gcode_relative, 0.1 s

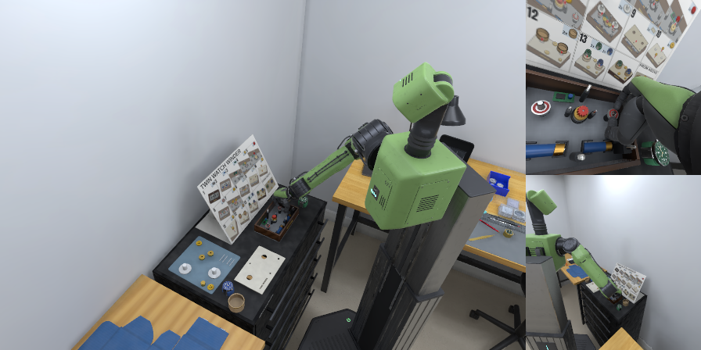R 244 -467 909, -1 4 -100, 33 -94 -4, 8, tips 17 31 106, 18 63 108, 6 45 62, -10 43 55. Base. Camera 681 645 2147, -23 -72 -66, -96 29 2

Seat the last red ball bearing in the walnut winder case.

G91 G1 X0.0 Y0.0 Z0.0 A0.0 B0.0 C0.0 S0.0
